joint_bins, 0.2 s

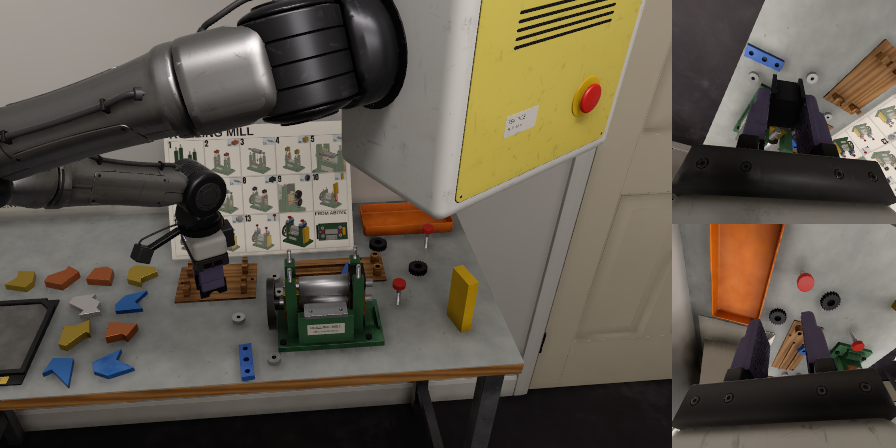R joints 56 60 -98 114 57 -65 -26, 369 -299 188, 0 0 -100, -100 3 0, 35. L joints 67 57 -116 126 49 -64 -17, 310 259 204, 0 1 -100, 99 -15 0, 29. Torso joints 703. Base. Camera -422 521 830, 66 -48 -57, -59 -81 -1

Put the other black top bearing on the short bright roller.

128 128 128 128 128 128 128 94 127 118 145 144 135 105 196 1 127 128 128 128
